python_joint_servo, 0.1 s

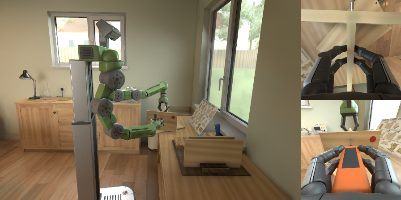R joints -32 -25 37 69 110 -39 -3, 439 181 884, 44 90 -2, 90 -44 -1, 30, tips 19 -23 144, 18 24 145, -18 26 146, -18 -25 145. L joints 22 4 71 32 49 -133 1, 534 383 907, 3 2 -100, -90 43 -2, 7, tips 18 11 145, 18 -12 145, -18 -13 145, -18 11 145. Torso joints 692. Base. Camera 118 -1210 1362, 17 96 -20, 98 -17 1
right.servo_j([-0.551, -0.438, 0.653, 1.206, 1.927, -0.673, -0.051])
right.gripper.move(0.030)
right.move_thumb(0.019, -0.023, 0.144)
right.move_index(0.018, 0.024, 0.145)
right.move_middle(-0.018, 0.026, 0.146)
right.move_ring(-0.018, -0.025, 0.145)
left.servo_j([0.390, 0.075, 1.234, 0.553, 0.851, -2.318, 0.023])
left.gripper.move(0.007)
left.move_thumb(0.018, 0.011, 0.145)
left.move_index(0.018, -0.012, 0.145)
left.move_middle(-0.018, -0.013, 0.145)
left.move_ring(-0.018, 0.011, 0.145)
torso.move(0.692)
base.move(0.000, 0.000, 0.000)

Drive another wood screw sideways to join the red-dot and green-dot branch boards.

right.servo_j([-0.570, -0.404, 0.662, 1.175, 1.906, -0.650, -0.027])
right.gripper.move(0.015)
right.move_thumb(0.019, 0.013, 0.126)
right.move_index(0.018, -0.025, 0.115)
right.move_middle(-0.017, -0.025, 0.115)
right.move_ring(-0.017, 0.025, 0.114)
left.servo_j([0.383, 0.064, 1.191, 0.556, 0.834, -2.285, 0.005])
left.gripper.move(0.000)
left.move_thumb(0.019, -0.023, 0.122)
left.move_index(0.018, 0.034, 0.108)
left.move_middle(-0.018, 0.034, 0.108)
left.move_ring(-0.018, -0.036, 0.107)
torso.move(0.691)
